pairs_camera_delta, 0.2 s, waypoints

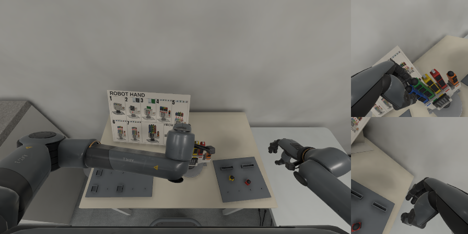R 424 166 657, 0 61 79, 1 -79 61, 33, tips 17 22 124, 26 71 125, 6 72 124, -13 40 67. L 36 103 626, 1 60 80, -5 80 -60, 21, tips 16 -27 123, 25 -66 125, 6 -65 125, -14 -43 56. Base. Head 0 53. Camera 800, 0 -61 -79

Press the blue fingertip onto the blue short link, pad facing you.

R: position x=-1 y=+1 z=+1 rotation rx=+0.0 ry=-0.3 rz=-0.4 grip=+1 thumb thumb_x=+0 thumb_y=+0 thumb_z=+0 index index_x=+0 index_y=-1 index_z=+0 middle middle_x=+0 middle_y=-1 middle_z=+0 ring ring_x=+0 ring_y=+0 ring_z=+0 | L: position x=-1 y=-2 z=-2 rotation rx=+0.0 ry=+0.0 rz=+0.0 grip=+4 thumb thumb_x=+0 thumb_y=+2 thumb_z=+0 index index_x=+0 index_y=-2 index_z=+0 middle middle_x=+0 middle_y=-2 middle_z=+0 ring ring_x=+0 ring_y=+0 ring_z=+0 | base forward=+0 left=+0 turn_left=+0.0
